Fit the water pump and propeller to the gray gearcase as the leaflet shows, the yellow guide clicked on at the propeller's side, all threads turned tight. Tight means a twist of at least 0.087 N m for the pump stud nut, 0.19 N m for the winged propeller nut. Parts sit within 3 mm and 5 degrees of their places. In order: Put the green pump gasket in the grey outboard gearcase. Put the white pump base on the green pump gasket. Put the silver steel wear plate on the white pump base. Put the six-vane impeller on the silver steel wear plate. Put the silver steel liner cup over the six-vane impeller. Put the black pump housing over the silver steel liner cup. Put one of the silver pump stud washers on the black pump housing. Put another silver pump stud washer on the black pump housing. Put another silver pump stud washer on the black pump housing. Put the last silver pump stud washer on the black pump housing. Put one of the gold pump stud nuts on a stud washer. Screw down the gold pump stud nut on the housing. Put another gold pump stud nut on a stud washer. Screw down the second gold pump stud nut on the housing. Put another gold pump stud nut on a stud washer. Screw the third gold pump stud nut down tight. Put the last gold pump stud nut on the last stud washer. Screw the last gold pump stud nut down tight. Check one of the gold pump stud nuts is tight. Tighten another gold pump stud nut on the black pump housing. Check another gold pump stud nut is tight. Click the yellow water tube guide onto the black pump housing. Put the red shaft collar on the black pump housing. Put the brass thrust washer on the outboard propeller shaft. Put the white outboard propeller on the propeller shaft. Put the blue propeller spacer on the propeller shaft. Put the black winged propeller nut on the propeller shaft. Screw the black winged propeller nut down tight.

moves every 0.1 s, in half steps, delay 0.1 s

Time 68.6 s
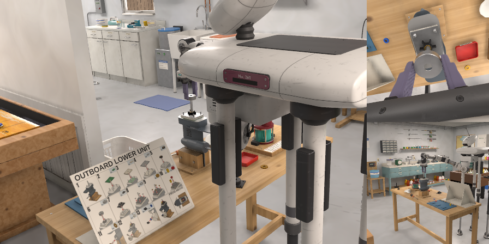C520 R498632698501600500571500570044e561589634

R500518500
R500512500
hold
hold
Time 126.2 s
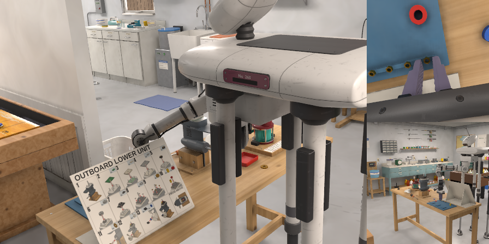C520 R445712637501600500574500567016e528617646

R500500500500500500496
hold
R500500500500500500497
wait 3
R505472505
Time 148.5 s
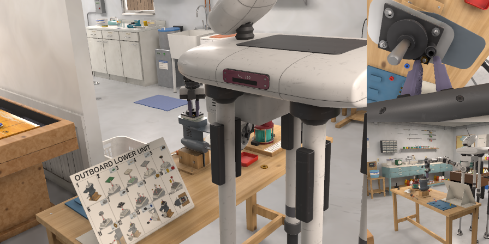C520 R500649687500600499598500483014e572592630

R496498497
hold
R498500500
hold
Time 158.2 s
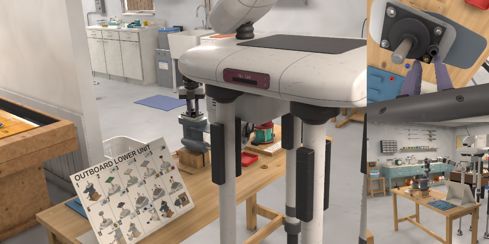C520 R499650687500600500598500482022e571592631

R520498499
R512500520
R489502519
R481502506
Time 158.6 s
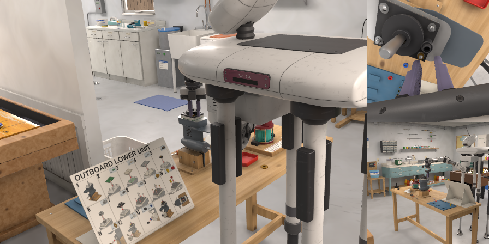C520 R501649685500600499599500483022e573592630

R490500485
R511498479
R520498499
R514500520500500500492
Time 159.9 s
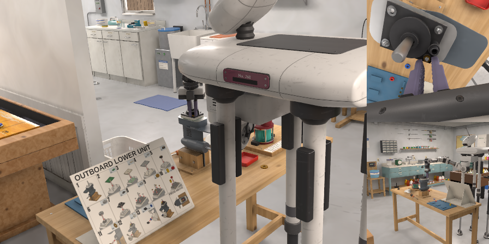C520 R499649687501600500598499482014e571592631

R505500509500414500486
R503500506500430500500
R502500502500472500500
hold
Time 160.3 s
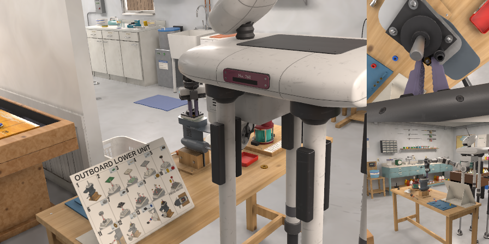C520 R500649687501600500598499522014e572595632

hold
hold
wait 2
R496500501500532500500
R496500501500558500500e496496499
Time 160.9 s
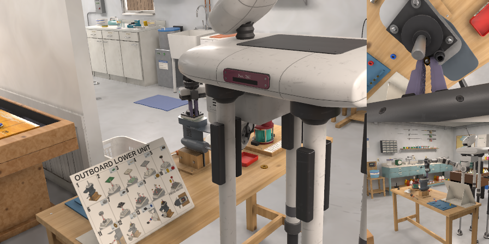C520 R500649687501600500597499524010e572595632

R496500501500548500500
hold
hold
hold
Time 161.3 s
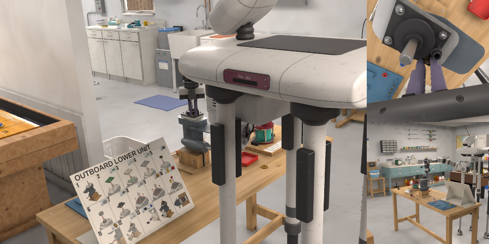C520 R500649688501600499600499496010e571594632

R496500499500532500500
R496500499500558500500
R496500499500546500500
hold
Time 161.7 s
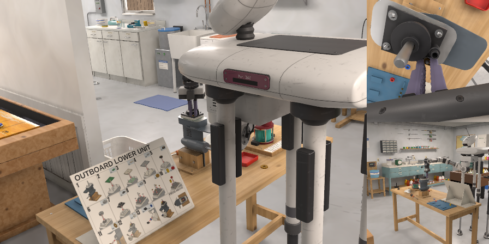C520 R500649688501600499597499476009e571593631

hold
hold
R496500499500530502500
R496500499502556500500
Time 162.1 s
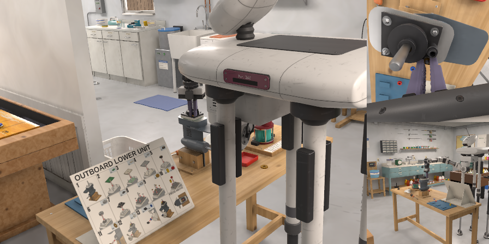C520 R499649688501600499595499469009e570592631

R496500499502546500500
R498500500500520500500
hold
hold
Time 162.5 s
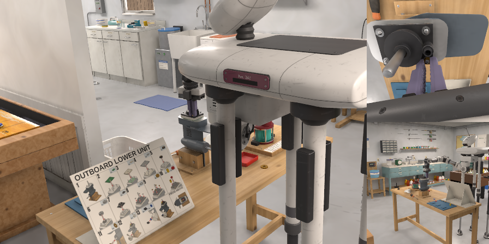C520 R499649688501600500583499444009e570590631

R498500500500510500500
R498500500500518502500
R498500500500516502500
hold
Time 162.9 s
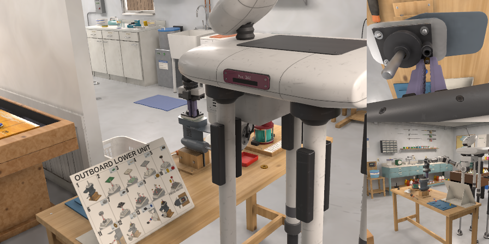C520 R499649688500600500579500439009e570590631

hold
R498500500500500500510
R498500500500500500505
hold
hold
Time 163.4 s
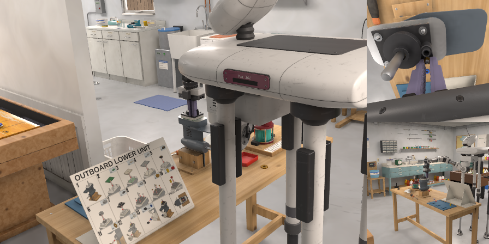C520 R499649688500600500578500437009e570590631

hold
hold
hold
hold
R502476502e502506502
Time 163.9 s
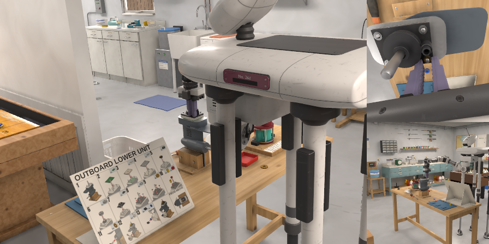C520 R499649688500600500578500437014e570590631

R498458500500498500505e501510504
R484470486500490500500e497508506
R464504467500478500500e493510507
R442542450500462500500
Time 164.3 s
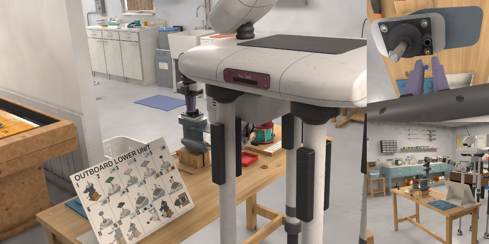C520 R497644686500600500581500441014e570591631

R428566438500452500500
R420578431500446500500
R421580429500446500500
R419580429500446500500
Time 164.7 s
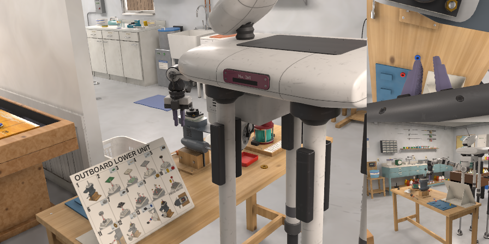C520 R482658673500600500596499471019e566596635

R419580429500448502500
R419580429500448502500
R421580429500446500500
R421580429500446500500
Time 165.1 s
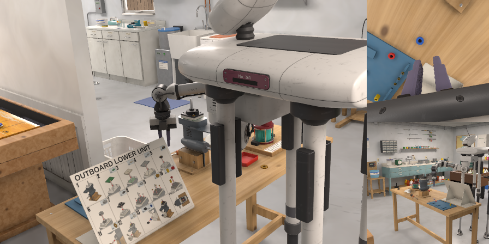C520 R466674658500600500600500509019e556605641

R421580429500448502500
R421580429500448502500e423552518
R420580431500446500500e420552514
R426578436502446500500
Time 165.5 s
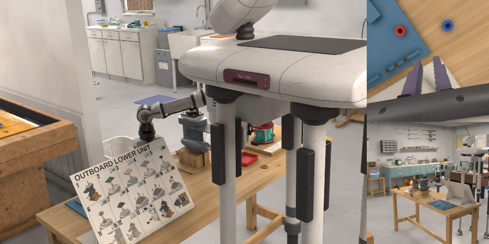C520 R449691643500600500589500546019e541614645

R435574443502450502500
R455560460500468502500
R475548477
R489528490
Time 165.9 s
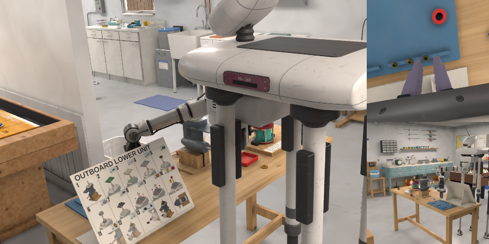C520 R438705633500600500572500569019e526623646

hold
hold
hold
Re494482501
Re484450498
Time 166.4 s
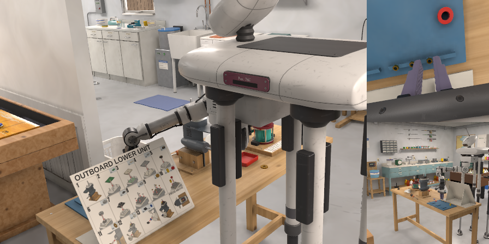C520 R437708632500600500572500569019e524625646

Re473428494
Re473428492
Re467426488
Re468432486
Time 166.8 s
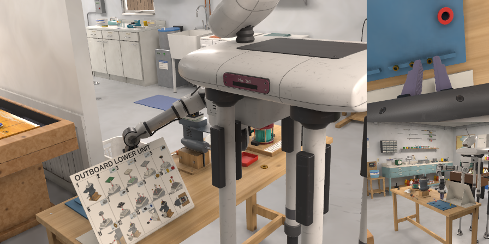C520 R437708632500600500572500569019e520613645

Re464434481
Re472450484
hold
hold
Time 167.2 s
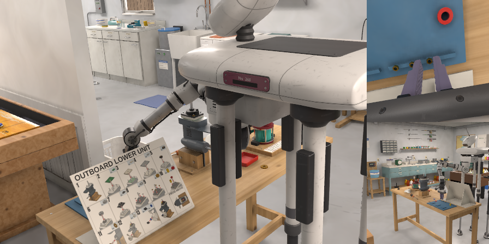C520 R437708632500600500573500569019e513600642

hold
R502512502
R502522502
R502524502
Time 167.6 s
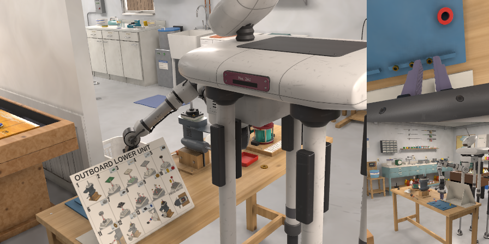C520 R437708633500600500573500569019e513600642

R500518502
R500510500
hold
hold
